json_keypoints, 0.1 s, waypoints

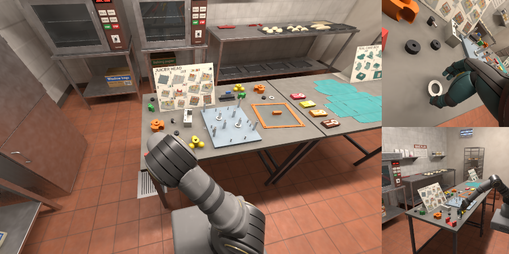R 492 129 35, 0 0 -100, 77 -64 0, 52, tips 13 7 104, 18 72 105, 3 72 105. Base. Head -12 47. Camera 18 144 713, 67 -14 -73, -20 -98 0
{"arm": {"points": [492.6, 128.9, 155.2, 464.8, 152.1, 35.3, 520.0, 106.0, 35.2], "thumb": [13.0, 7.2, 104.4], "index": [18.2, 71.8, 105.3], "middle": [3.3, 71.6, 105.1]}, "base": [0.0, 0.0, 0.000], "head": [-0.202, 0.819]}

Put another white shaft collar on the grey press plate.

{"arm": {"points": [492.2, 129.6, 153.5, 463.9, 153.2, 33.6, 520.2, 107.1, 33.4], "thumb": [13.1, 7.1, 104.4], "index": [18.2, 72.0, 105.3], "middle": [3.3, 71.8, 105.2]}, "base": [-0.2, 0.3, 0.000]}
